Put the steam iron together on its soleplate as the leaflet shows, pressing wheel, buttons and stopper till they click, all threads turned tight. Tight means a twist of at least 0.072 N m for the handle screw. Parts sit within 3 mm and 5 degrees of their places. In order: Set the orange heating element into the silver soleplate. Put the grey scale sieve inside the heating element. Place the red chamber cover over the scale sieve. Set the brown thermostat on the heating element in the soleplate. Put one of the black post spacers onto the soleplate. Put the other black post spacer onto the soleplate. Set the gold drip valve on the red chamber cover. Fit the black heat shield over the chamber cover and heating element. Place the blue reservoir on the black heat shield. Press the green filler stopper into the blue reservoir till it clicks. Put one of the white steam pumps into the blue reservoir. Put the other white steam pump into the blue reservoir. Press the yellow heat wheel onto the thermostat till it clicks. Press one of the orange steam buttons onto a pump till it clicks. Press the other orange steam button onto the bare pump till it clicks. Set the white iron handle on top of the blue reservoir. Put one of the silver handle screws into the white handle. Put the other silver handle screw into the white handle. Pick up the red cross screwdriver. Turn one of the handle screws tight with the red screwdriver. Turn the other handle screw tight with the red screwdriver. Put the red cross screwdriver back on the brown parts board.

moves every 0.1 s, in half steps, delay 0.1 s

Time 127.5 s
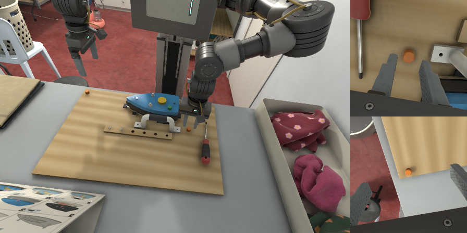C548 R427604399500600500492500400110e378503419 L529636358500600500402500519032e581536359

L500532498
L500538500
L500530500
L500518500
hold
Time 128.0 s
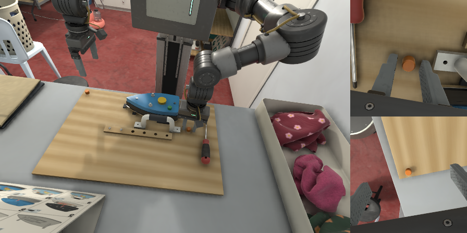C548 R427604399500600500493500400110e378503419 L529642358500600500402500519032e580540359

hold
hold
L500498500500500500476
hold
hold
hold
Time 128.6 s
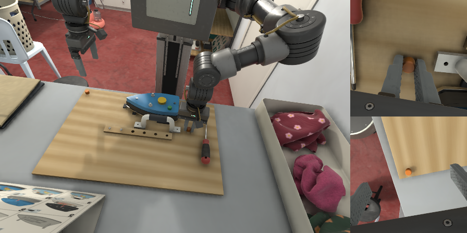C548 R427604399500600500492500400110e378503419 L529643358500600500402500519017e580541359

L500490500
L500470500
L500448500e508454502
L500432502
L498424502
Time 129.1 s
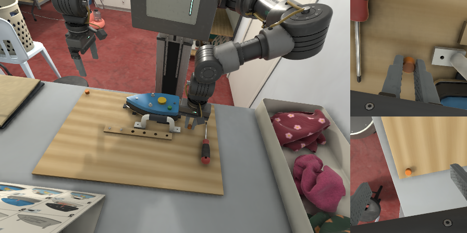C548 R427604399500600500492500400110e378503419 L529636358500600499402500519017e581537359

L492424504
L474434511
L449450522
L421470535
L400484544
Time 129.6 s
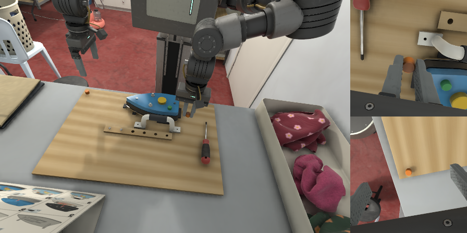C548 R428604399500600500492500400110e378503419 L523621361500600500402500519017e579525360

L390494551e388496505
L386498553e382500511
L392498548e389498517
L398498546
L419504537
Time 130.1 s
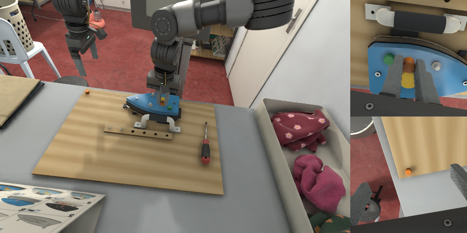C548 R427604399500600500492500400110e378503419 L498620372501600500402501519017e554524361

L447516524
L474520511
hold
hold
hold
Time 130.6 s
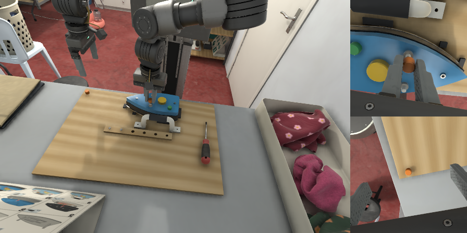C548 R427604399500600500493500400110e378503419 L488622376500600500402500519017e541527364

hold
hold
L502504500
L502506500
L502510500
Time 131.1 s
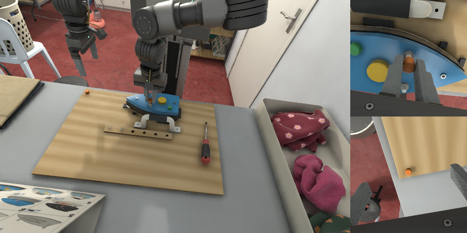C548 R427604399500600500492500400110e378503419 L488623376500600500402500519017e541527364

L500510500
L500510500
L500510500
L500508500
L500506500
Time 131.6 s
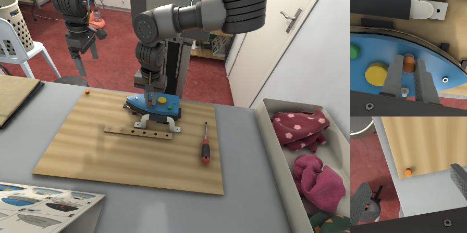C548 R427604399500600500492500400110e378503419 L488625376500600500402500519017e541529364

L500504500
hold
hold
hold
L500506500
L500512500
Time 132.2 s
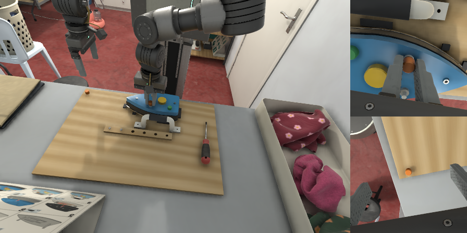C548 R427604399500600500492500400110e378503419 L488626376500600500402500519017e541530364

L500518500
L500520502
L502520502
L500520502502500500500
hold
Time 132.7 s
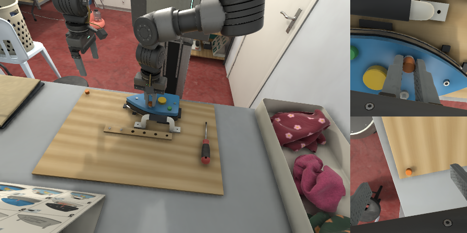C548 R428603399500600500493500400110e378503419 L488627376500600499402500519017e541531364

hold
R492516500500500500496 L502508502
R484536503500500500460 L502498502502500500510
R470564507e470564497 L502496502502500500505
R464580509500500500460e454594502 L500494502
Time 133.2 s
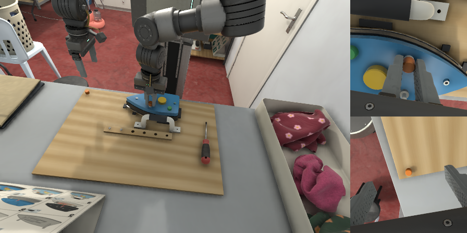C548 R426608400500600500493500400089e377506419 L488627376500600500402500519021e541531363

R459592516500500500460 L502478500
R459596516500500500465 L506462498
R461590514e463588520 L529458485
R466578511e471584521 L559464474
R476558509e475560521 L586470460
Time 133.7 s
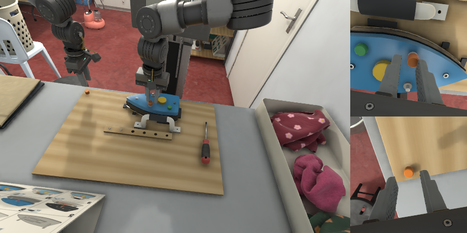C548 R417627402500600500493500400032e368527421 L490621376500600500402500519022e544527363

R484538507e490532510 L602474454
R492518502e494514506 L610474449
R498508502 L612474449
L610474449
L610474449e609476512
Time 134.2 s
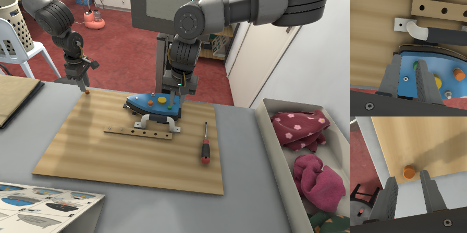C548 R413636404500600500493500400032e365536423 L515614364499600500402499519022e569521361

L610474449
L610474449
L610476449
L610476449
L602476452
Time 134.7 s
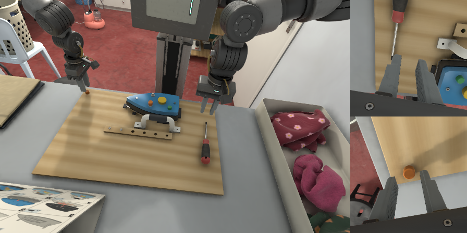C548 R413636404500600500493500400032e365536423 L539608353499600500402499519022e594516365

L592478458e563486529
L571482467
L547488478
L523494487
L510498496
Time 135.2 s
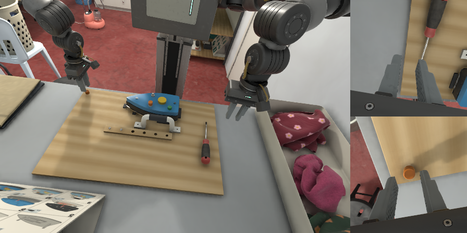C548 R413636404500600500493500400032e365536423 L559604344499600500402499519022e609514371

hold
hold
hold
R500516498
R500532498
R500538500
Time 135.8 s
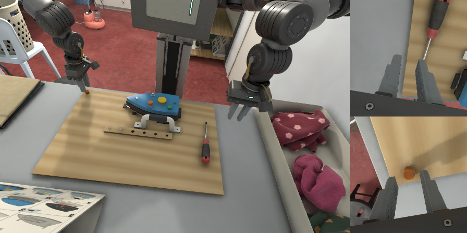C548 R413638403500600500493500400032e365537423 L559603344500600500402500519022e610514371

R500530500
R500518500
hold
L500500500
hold
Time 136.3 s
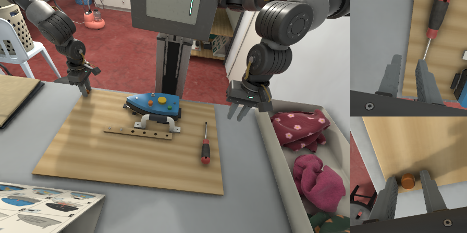C548 R413643403500600500493500400032e365541422 L559603344500600500402500519022e610514371

hold
R500500500500500500476
hold
hold
hold
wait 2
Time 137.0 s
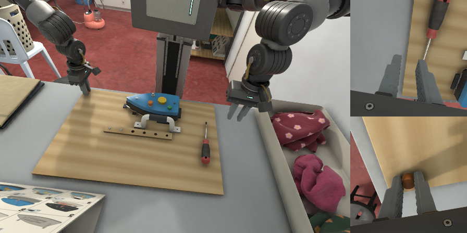C548 R413643403500600500493500400017e365541422 L559604344500600500402500519022e610514371

R502488500
R506470500
R520454497
R544454492
R572460489e552466438
R597468484e579474415
